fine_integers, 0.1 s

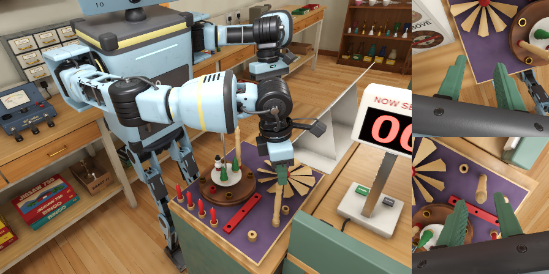R 621 -48 218, 10 10 -99, 68 -73 -1, 35. L 438 173 274, 16 -8 -98, -45 -89 0, 36. Base. Camera 846 -459 665, -63 52 -58, 69 71 -10
62059,-4814,21763,-28608,-11309,-2021,3450,43772,17277,27358,30077,-7200,2695,3601,0,0,0

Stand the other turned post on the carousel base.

62112,-4729,19463,-28609,-11310,-2027,3450,43753,17250,27360,30085,-7193,2695,3601,0,13,0
